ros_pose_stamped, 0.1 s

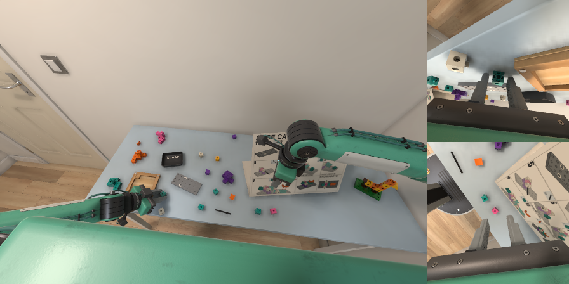R 391 -177 1004, 0 0 -100, 94 -34 0, 32. L 364 271 801, 52 -45 -73, 67 74 2, 32. Base. Head 6 50. Camera 130 9 1487, 64 7 -77, 11 -99 0
right_pose: {position: {x: 0.3911, y: -0.1770, z: 1.0044}, orientation: {x: -0.818, y: -0.576, z: -0.003, w: 0.000}}
right_gripper: {position: 0.0317}
left_pose: {position: {x: 0.3641, y: 0.2712, z: 0.8009}, orientation: {x: 0.337, y: 0.866, z: -0.123, w: 0.348}}
left_gripper: {position: 0.0322}
base: {forward: 0.0000, left: 0.0000, turn_left: 0.000}
head: {pan: 0.110, tilt: 0.873}

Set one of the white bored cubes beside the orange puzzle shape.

right_pose: {position: {x: 0.3909, y: -0.1770, z: 1.0045}, orientation: {x: -0.818, y: -0.576, z: -0.003, w: 0.000}}
left_pose: {position: {x: 0.3504, y: 0.2798, z: 0.8266}, orientation: {x: 0.340, y: 0.865, z: -0.124, w: 0.347}}
